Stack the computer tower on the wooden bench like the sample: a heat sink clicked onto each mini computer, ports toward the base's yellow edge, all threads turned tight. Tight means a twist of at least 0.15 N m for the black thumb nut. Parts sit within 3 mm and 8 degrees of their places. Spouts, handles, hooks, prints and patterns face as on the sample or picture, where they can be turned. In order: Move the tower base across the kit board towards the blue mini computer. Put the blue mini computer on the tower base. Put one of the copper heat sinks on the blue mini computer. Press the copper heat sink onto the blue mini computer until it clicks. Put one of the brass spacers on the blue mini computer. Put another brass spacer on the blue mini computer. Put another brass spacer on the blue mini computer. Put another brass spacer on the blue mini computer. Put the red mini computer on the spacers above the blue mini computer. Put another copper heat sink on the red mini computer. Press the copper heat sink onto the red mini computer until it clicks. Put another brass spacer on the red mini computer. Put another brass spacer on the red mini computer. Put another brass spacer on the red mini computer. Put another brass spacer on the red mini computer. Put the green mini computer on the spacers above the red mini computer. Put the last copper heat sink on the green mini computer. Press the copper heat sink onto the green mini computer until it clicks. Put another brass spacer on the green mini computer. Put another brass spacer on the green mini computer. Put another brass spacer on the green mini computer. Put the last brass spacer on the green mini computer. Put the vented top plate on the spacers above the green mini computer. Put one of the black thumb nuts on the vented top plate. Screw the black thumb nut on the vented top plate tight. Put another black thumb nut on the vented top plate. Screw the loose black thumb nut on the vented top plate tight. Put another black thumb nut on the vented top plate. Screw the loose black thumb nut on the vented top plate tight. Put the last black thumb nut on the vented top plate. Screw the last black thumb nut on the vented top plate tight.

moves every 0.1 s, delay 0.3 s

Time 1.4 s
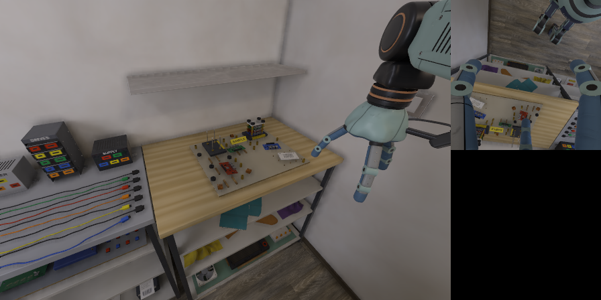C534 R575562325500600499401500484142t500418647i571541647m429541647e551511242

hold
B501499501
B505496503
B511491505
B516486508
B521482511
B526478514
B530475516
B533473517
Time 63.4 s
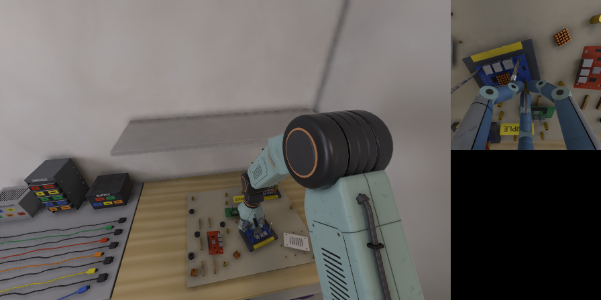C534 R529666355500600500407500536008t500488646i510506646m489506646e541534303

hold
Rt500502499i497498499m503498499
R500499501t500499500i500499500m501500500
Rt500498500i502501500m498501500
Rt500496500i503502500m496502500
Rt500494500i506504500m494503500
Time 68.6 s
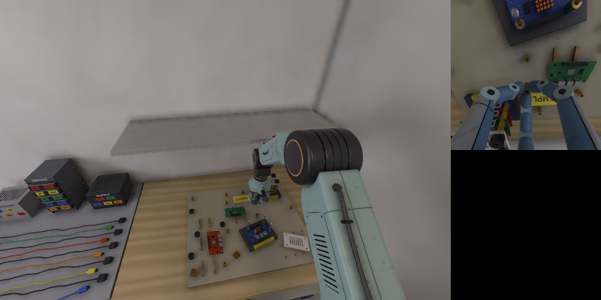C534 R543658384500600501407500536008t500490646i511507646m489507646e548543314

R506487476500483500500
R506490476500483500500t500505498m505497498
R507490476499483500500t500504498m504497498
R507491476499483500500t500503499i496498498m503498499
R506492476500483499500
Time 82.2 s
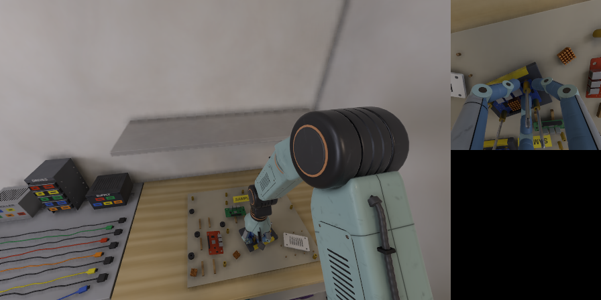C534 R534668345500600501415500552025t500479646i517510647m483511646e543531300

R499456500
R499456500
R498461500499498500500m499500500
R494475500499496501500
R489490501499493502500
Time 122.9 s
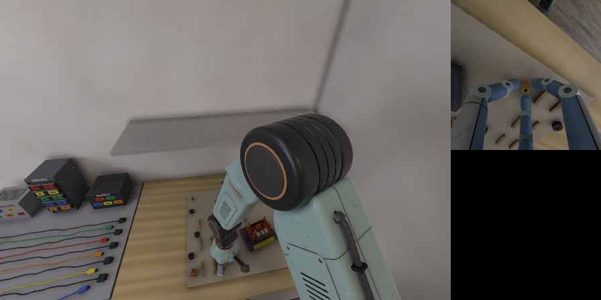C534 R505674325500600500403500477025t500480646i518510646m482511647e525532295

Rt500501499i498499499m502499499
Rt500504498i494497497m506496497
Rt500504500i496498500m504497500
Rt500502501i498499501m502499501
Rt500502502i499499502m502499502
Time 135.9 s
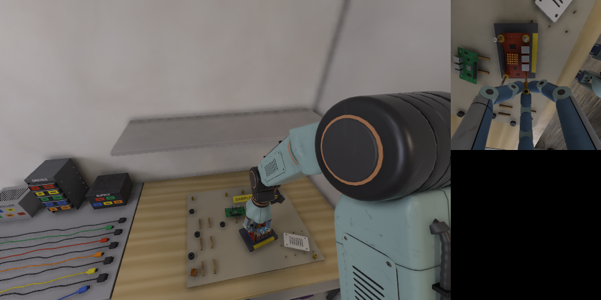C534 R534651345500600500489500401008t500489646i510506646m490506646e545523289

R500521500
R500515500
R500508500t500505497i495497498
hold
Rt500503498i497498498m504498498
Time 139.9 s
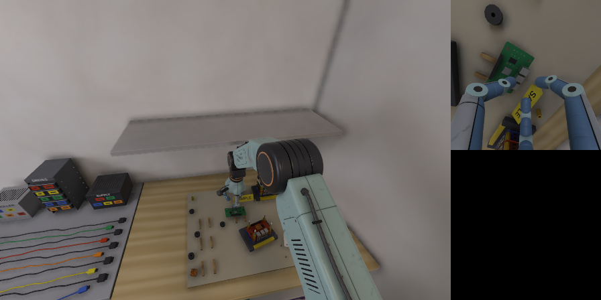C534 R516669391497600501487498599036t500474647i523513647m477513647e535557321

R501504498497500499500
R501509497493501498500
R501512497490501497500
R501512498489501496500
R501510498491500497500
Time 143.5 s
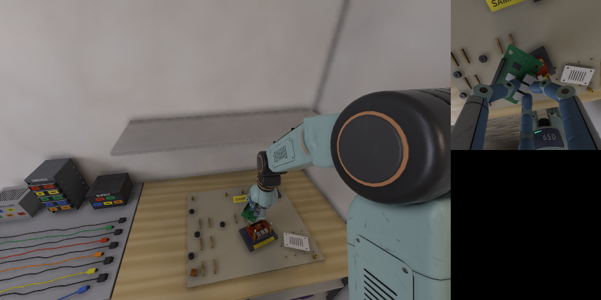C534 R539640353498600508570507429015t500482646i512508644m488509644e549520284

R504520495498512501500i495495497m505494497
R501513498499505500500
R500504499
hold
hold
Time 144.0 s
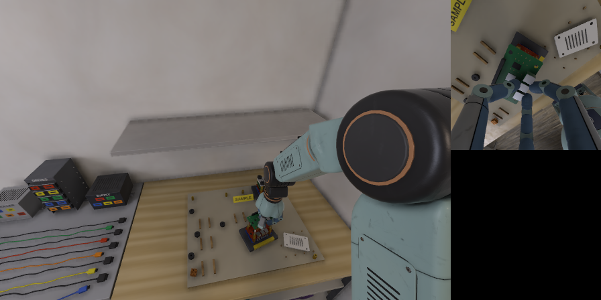C534 R542647348498600505539505408015t500481646i511508644m488509644e549521286

hold
R500501500
R500503499501500501500
R500504499502501501500
R501504499
R500504499501500500500
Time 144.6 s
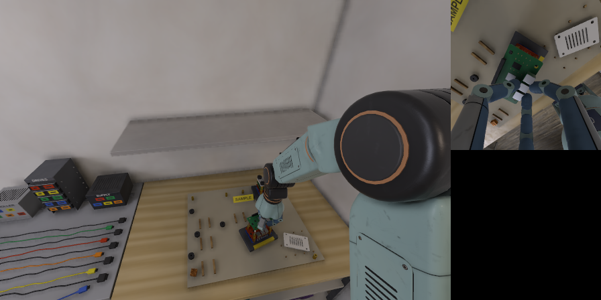C534 R542648348497600505539506408015t500481646i511508644m488509644e550521286

R500505500
R500506500
R500506500
R500506500
R500505500
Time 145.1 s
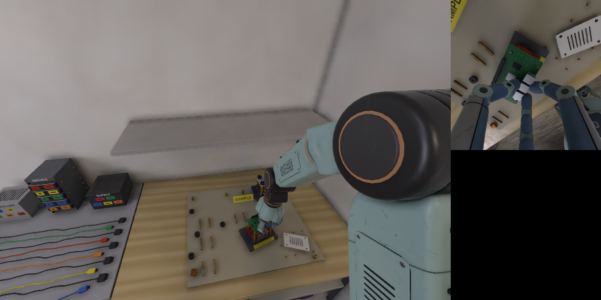C534 R542651347497600507539507408015t500481646i511508644m488509644e549522288

R500503500
R500500500
hold
hold
hold
hold
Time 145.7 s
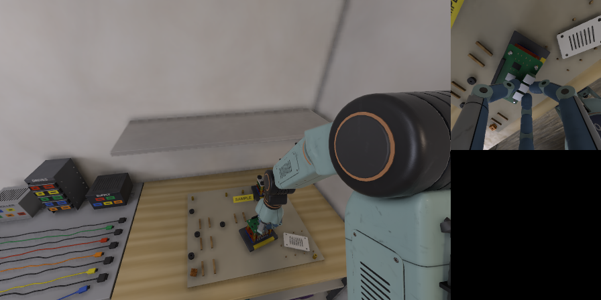C534 R542652348497600507539508408015t500481646i511508644m488508644e549522289

hold
Rt500508496i496494498m504494498
R500501500500500501500
hold
R499501499
hold
R499501500
hold
R500501500
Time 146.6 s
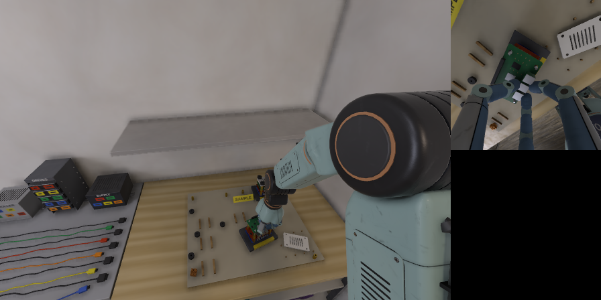C534 R542653347496600507539508408015t500481646i511508644m488508645e549522289

hold
R500501500
hold
hold
hold
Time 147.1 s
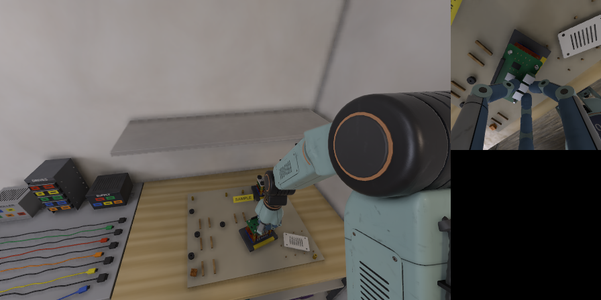C534 R542653347496600507539508408015t500481646i511508644m488508645e549523289

R500506500499500500500
R500512500
R500513501498499499500
R500511500
R500507500499500500500
hold
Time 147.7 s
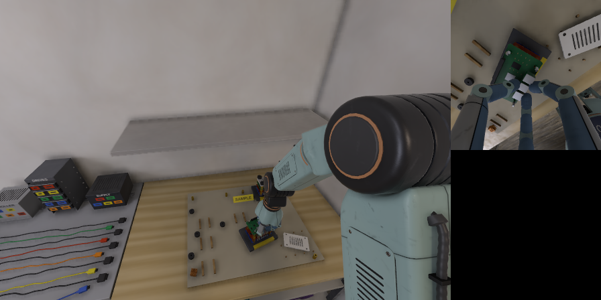C534 R542657347496600506539507408015t500481646i511508644m488508645e549525293

hold
Rt500506498i497496498m504496498
R500499500t500502499i499499499m501499499
Rt500499500i501501500m499500500
Rt500497500i503502500m497502500
Ri503501500
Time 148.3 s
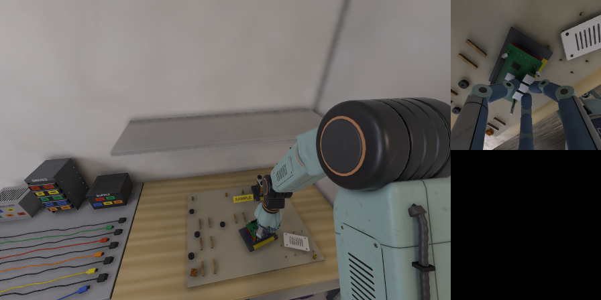C534 R542659347497600504539505408015t500481646i511508644m488508645e549526294

Rm498501500
R500498500t500497500i505502501m495502501
R500487500t500497500i507503501m494503501
R500475500t500497500i507503502m494503501
R500465499500499500500m496502501
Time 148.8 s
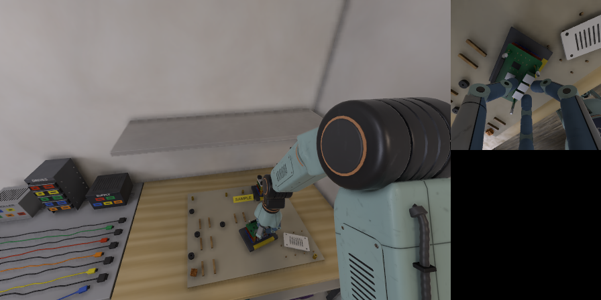C534 R542659347497600504539505408022t500477646i514509644m485510645e549526294

R498460499500496500500i503501501m497501501
R493469497500489499500
R488484495500480499500
R481498493500470499500
R476506491500462498500
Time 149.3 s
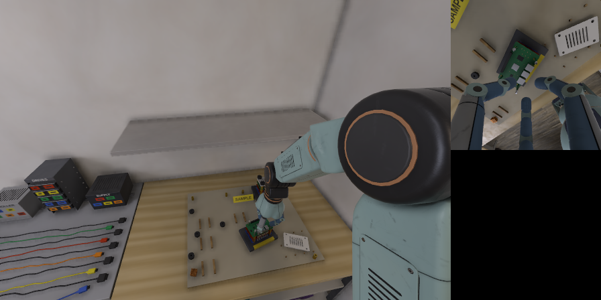C534 R541642347497600505544506410035t500474646i522512646m478513646e550519281

R473511489501456498500
R470513488501452498500
R470512488501451498500
R471512488500452499500
R470513488500451499500
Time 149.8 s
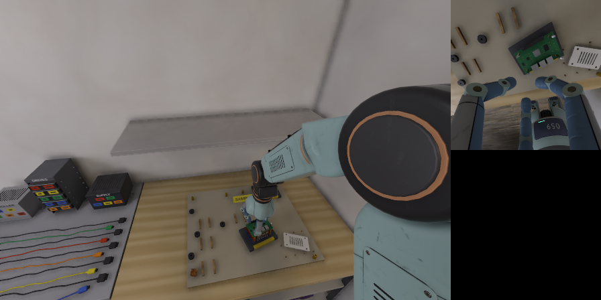C534 R531643343498600503586504450036t500474646i522513646m478513647e546519281

R470513488501450499500
R470513488501450499500
R470512488500451499500
R470512488500452499500
R469513488500451499500
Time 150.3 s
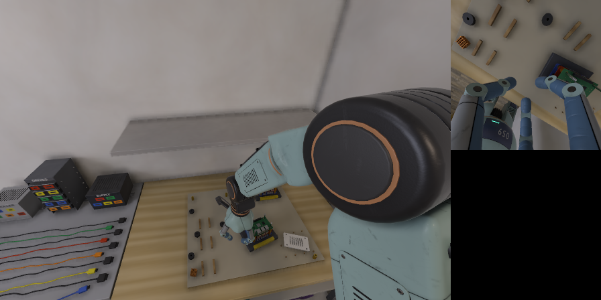C534 R514650336498600502591500541036t500474646i522513646m478513647e539521283

R470512488500451499500
R470512488500451500500
R470512488500451500500
R471512488500451500500
R471512488500452500500
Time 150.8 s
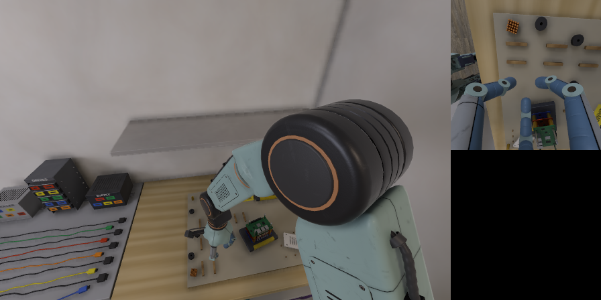C534 R498657330499600501521499598036t500474646i522513646m478513647e529525286

R473511489500456500500
R479509492500465500500
R485506494500475500500
R492503496500486500500
R498501499
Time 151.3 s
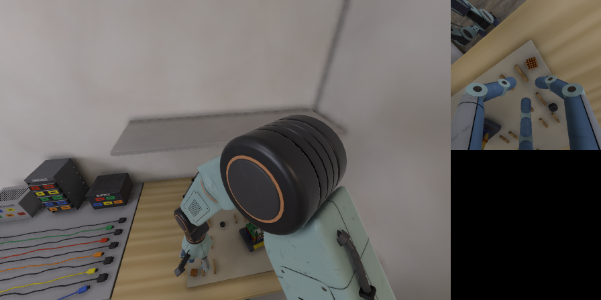C534 R480664323500600500431500572036t500474646i522513646m478513647e517531287

hold
hold
R500511500
R499522500
R499523500
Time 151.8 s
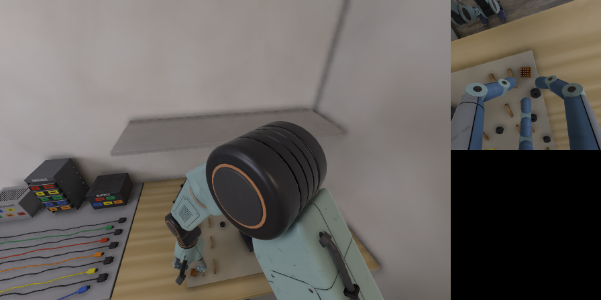C534 R477665322500600500419500559036t500474646i522513646m478513647e515532287

R500519500
R500511500
R500503500
hold
hold
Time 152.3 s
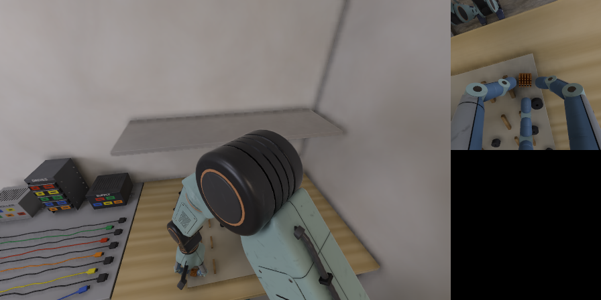C534 R477675322500600500419500559036t500474646i522513646m478513647e511538292

Rt500505501i496498501
hold
Rt500506500
Rt500505500i496498501
Rt500504499i496498500
Rt500503499i496497500
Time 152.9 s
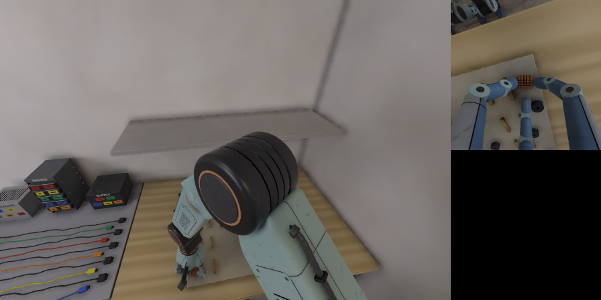C534 R477675322500600500419500559032t500478647i520511647m478513647e511538292

Rt500504498i495496499
Rt500505498
Rt500506498
Rt500507498
Rt500507498
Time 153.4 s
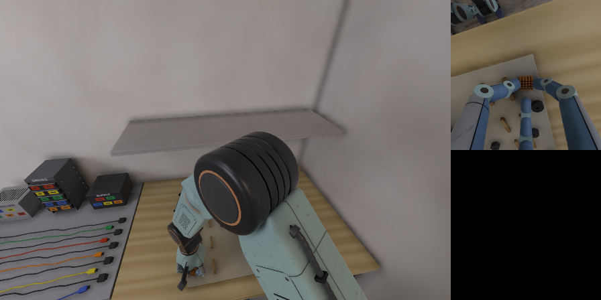C534 R477675322500600500419500559027t500482647i517511649m478513647e511538292

hold
R500499500
R502489501
R507477504500499500500
R519470511500496500500
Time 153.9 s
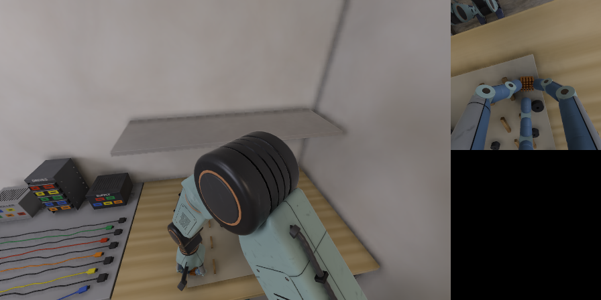C534 R477675322499600500419500559026t500484647i517512649m478513647e511537292

R531470518500492500500
R540474523500490500500
R545479526500490499500
R545483527500490499500
R546485527500489499500
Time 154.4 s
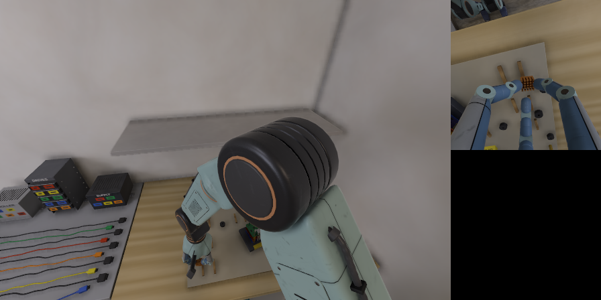C534 R487661328499600500415499552026t500485646i517513649m478513647e524528288

R546485526500489499500
R546484527501489499500
R545485527501489499500
R545486526500489499500
R544489526500490499500
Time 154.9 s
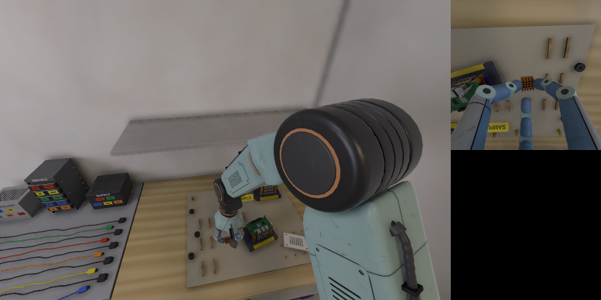C534 R510653340499600500407499536026t500485646i517513649m478513647e535525289

R540494524500491499500
R528503517501493499500
R516509510501496499500
R507508504
hold
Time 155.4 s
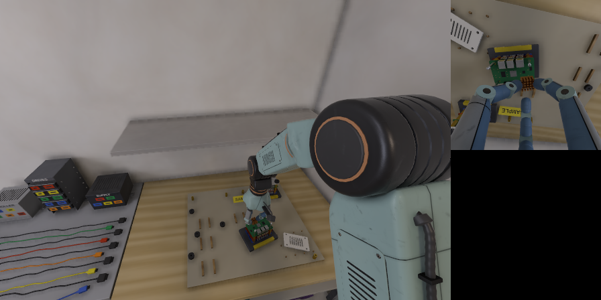C534 R536647355499600500401499516026t500485646i517513649m478513647e547525293

R500500500500500500500
hold
hold
R500510500500501500500
R500519500500502499500
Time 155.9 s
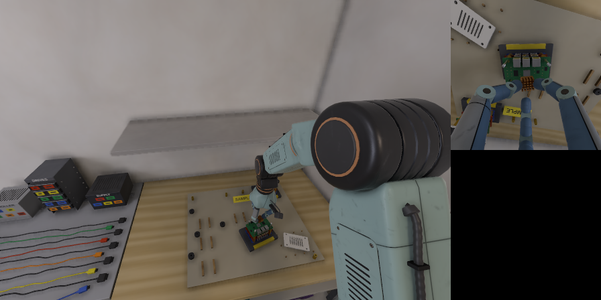C534 R539649357500600500401500513026t500485646i517513649m478513647e547526295

R500521500
R500516500
R500509499
R500503499
hold
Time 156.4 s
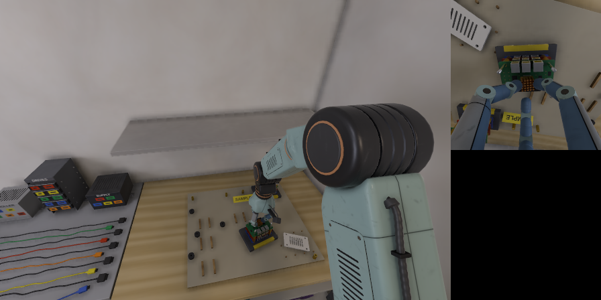C534 R539657357500600500401501515026t500485646i517513649m478513647e546530299

R500501500
Rt500498500i497496498
Rt500499500i499499500
R500499500i501501500m499501500
R500496500t500499499i504502500m497502500
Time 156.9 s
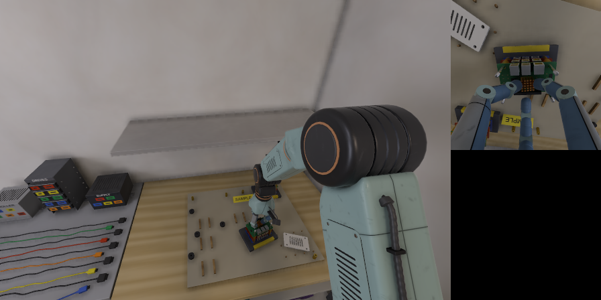C534 R539658357500600500401500515026t500484647i517512649m478513647e546530300

R500494500t500496500i505503500m495503500
R500492500t500492500i507502498m497501500
R500491500i504500498m501499500
Ri501499498m504497500
R500499500t500499500i499498499
